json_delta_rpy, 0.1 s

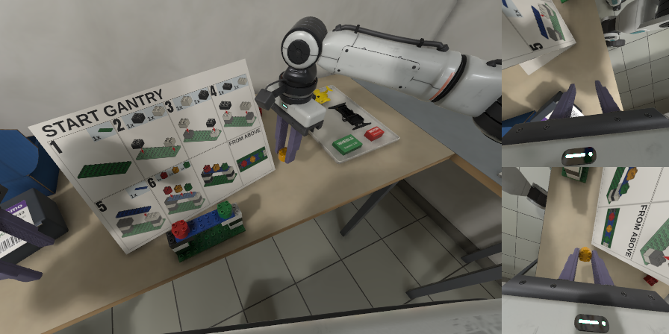R 499 -130 892, 0 -1 -100, 89 46 0, 30. L 289 360 898, 0 0 -100, -99 -11 0, 48. Base. Head -6 52. Camera 145 -8 1293, 62 -6 -78, -10 -100 0

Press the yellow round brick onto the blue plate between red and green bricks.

{"right": {"position": {"x": -14.0, "y": 17.8, "z": 5.0}, "rotation": {"roll": -0.3, "pitch": -0.4, "yaw": -0.6}, "grip": 0.12}}
